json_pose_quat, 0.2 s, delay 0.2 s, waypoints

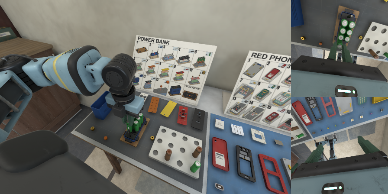R 371 -313 228, 0 0 -100, 0 -100 0, 110. L 401 217 101, 0 1 -100, 7 -100 -1, 17. Base. Head 28 43. Camera 204 39 464, 64 34 -68, 47 -88 0
{"right": {"position": [0.371, -0.313, 0.228], "rotation": [0.001, -1.000, 0.001, 0.001], "gripper": 0.110}, "left": {"position": [0.401, 0.217, 0.101], "rotation": [0.005, -0.999, -0.035, 0.002], "gripper": 0.017}, "base": [0.000, 0.000, 0.000], "head": [0.490, 0.752]}

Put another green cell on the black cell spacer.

{"right": {"position": [0.371, -0.312, 0.228]}, "left": {"position": [0.401, 0.218, 0.083], "rotation": [0.004, -0.999, -0.036, -0.002], "gripper": 0.009}}
